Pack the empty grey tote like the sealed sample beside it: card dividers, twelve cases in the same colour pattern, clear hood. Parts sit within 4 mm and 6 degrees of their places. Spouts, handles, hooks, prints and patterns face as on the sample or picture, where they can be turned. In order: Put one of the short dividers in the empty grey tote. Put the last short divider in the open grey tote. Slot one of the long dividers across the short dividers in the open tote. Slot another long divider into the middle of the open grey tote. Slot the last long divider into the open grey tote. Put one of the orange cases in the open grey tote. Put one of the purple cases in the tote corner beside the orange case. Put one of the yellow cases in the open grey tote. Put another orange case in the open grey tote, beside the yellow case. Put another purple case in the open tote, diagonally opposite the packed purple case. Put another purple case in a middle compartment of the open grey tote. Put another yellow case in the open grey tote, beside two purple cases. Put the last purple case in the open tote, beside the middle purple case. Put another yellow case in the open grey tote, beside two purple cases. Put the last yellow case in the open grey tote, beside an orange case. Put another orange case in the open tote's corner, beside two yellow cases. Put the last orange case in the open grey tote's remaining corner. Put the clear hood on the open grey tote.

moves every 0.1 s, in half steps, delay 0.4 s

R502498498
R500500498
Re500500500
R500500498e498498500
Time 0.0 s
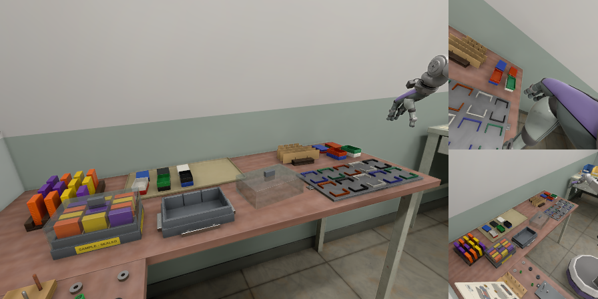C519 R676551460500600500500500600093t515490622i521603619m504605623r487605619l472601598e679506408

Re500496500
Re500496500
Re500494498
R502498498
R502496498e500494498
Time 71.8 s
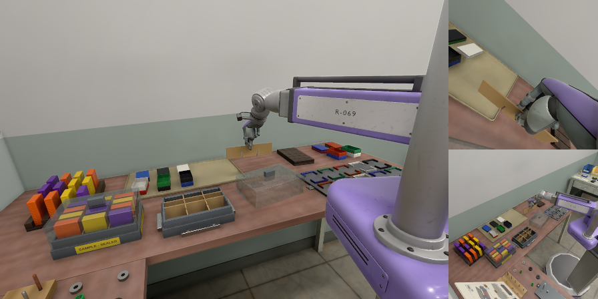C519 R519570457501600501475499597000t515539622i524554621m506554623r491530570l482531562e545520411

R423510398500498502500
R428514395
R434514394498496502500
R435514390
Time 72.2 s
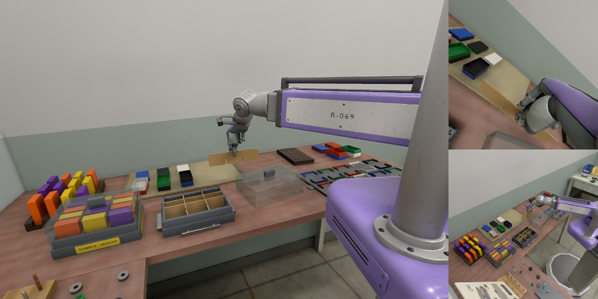C519 R502570439500600501474499597000t515539622i524554621m506553623r491530570l482531562e532521396

R437514391
R439514393500498500500
R442516396
R450520409498498500500
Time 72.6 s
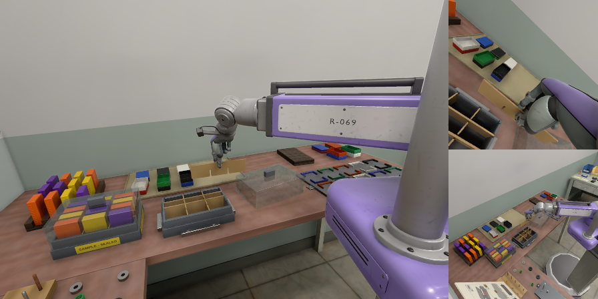C519 R489573419500600501472499596000t515539622i524554621m506553623r491530570l482531562e522523380

R460530429
R474532452498498502500
R488520475
hold
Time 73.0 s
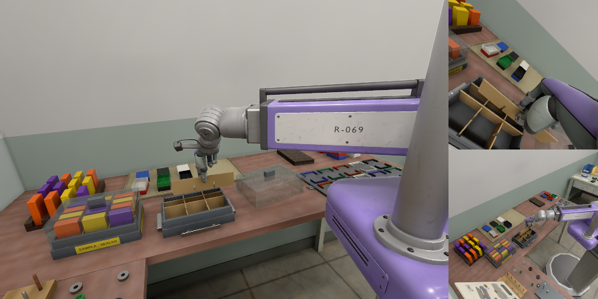C519 R477577399500600501472499596000t515539622i524554621m506553623r491530570l482531562e513526365

R502500500
hold
Rt501505498l501500502
hold
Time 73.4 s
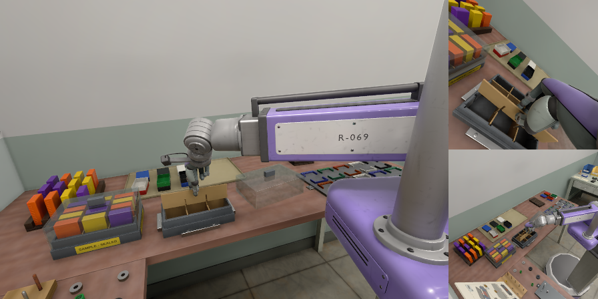C519 R474581392500600501471499596000t515539622i524554621m506553623r491530570l482531562e510529360

hold
R504498503
hold
hold
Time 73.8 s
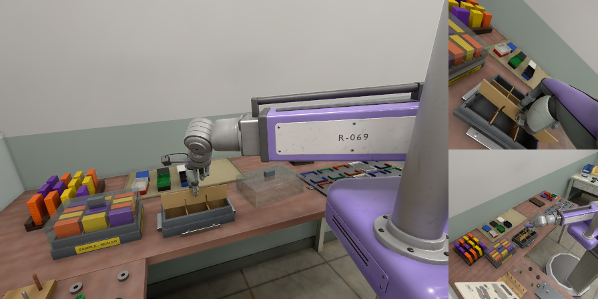C519 R474581393500600500471500596000t515539622i524554621m506553623r491530570l482531563e510529360

hold
R500508502498494498500
R500516502498492498500
R500518502498492498500
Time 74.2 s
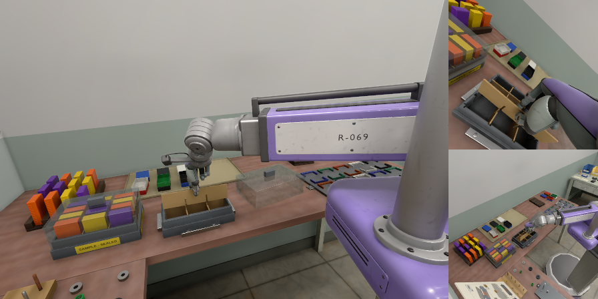C519 R474581393500600500471500596000t515539622i524554621m506553623r491530570l482531563e510529360

R502514500
R502512500
R502512500
hold
hold
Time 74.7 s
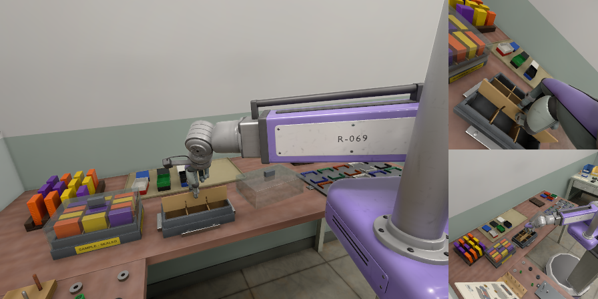C519 R474584393501600499467501594000t515539622i524554621m506553623r491530570l482531563e510531361

R502500500
hold
hold
hold
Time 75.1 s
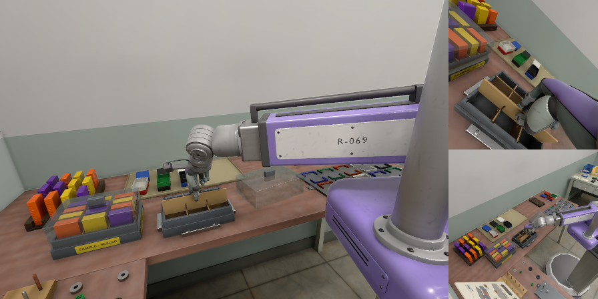C519 R474586393501600499467501594000t515539622i524554621m506553623r491530570l482531563e510533361

R500508502t501506498m500496498r500500499
R500520502498500500500t501510496i499496499m500494497r500500497l501500499
R500530502t502512495i499495498r500499496l501500497
R502534500m499493497
R502536500r500500496l501500497
R502534498i498494498r500500496l501500497
R502524500
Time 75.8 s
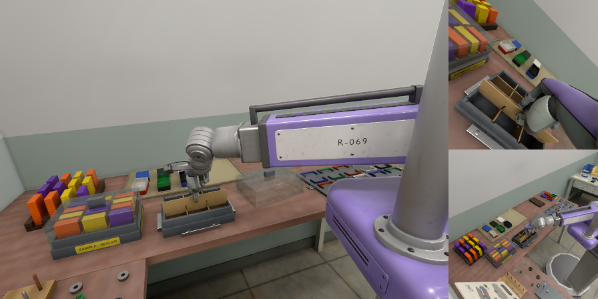C519 R473589393501600499467502594000t515540621i524554621m507553623r492530570l482530562e510535362

R502518500t501509497i499496499m500495497
R502512500t500503499i500499499m500498499r500500501l500500501
R502508500t500499500i501500500m500501500
Ri501501500
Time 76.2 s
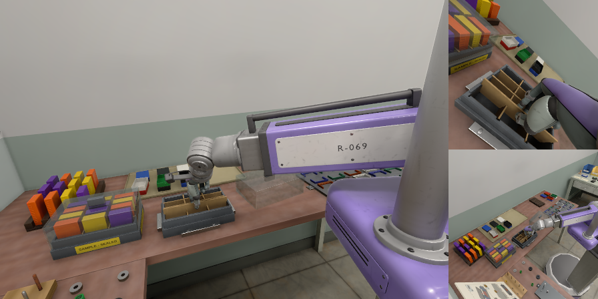C519 R474595393502600499467502594000t515540621i523554621m506553623r492529565l483530558e510540362

Rt500499500i500501500m500501500
Ri500501500m500501500
Rt500498500i500503500m500503500
Ri500502500m500502500
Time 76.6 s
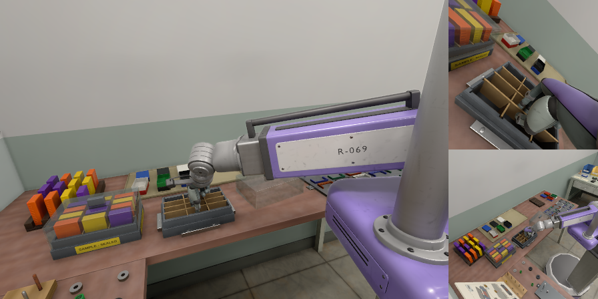C519 R474597393501600499467502594001t515538622i524555621m506554623r492529566l482530558e510542362

R502488500m500502500r500500501l500500501
R502466500i500499500
R502448500t500499500i500501501m500503500r500500503l500500502
R502440500t500498500i500503501m500505500l500501505
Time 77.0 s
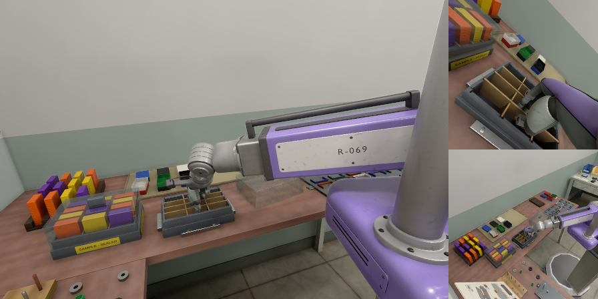C519 R474598393501600499467502594005t515537622i524557621m506556623r492529566l482530558e510542362

R502452500i500504501m500504500r500500503
Rr499502508l500502505
Rl500502504
Rl500501503
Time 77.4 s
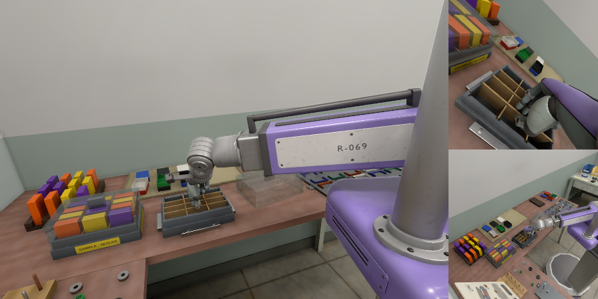C519 R474591393501600499467502594008t515536622i524558622m506559623r492529568l482530560e510535362

R502498500r500501503l500500504
Rl500500504
Rt500495501i499507501m500497498
Rt500482503i499521501m499490493
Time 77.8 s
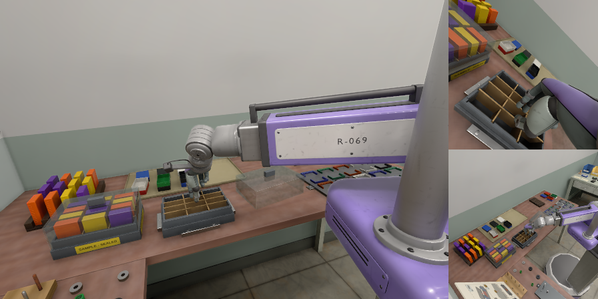C519 R474587393501600498467502594012t515534622i524561622m506562623r491530576l482532566e510533362

Rt500468503i496532499m499480479
Rt501465500i493533496m500480471
Ri494523495m501486473
Rt500485497i495511497
Rm500498493
